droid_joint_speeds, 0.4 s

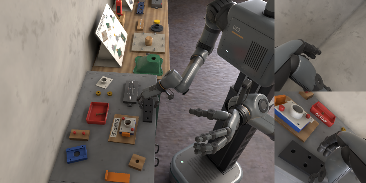R joints -19 21 -30 116 -26 -75 70, 410 -239 939, 0 -1 -100, 81 -58 1, 58, tips 17 10 124, 27 84 124, 6 84 124, -13 40 66. L joints -2 23 -18 137 -30 -48 125, 553 189 1357, 83 -55 -7, -55 -82 -13, 96, tips 17 13 122, 29 -106 123, 6 -107 125, -18 -107 121. Torso joints 857. Base. Camera 902 435 1890, -37 -59 -71, -86 52 1

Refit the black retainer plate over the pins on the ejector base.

[0.01, -0.01, -0.01, -0.08, -0.02, 0.06, 0.04, 0.40, 0.000, 0.000, 0.000, 0.000, 0.000, 0.000, 0.000, 0.000, 0.000, 0.000, 0.000, 0.000, 0.00, 0.00, 0.00, 0.00, 0.00, 0.00, 0.00, 0.00, 0.000, 0.000, 0.000, 0.000, 0.000, 0.000, 0.000, 0.000, 0.000, 0.000, 0.000, 0.000, 0.000, 0.000, 0.000, 0.000]
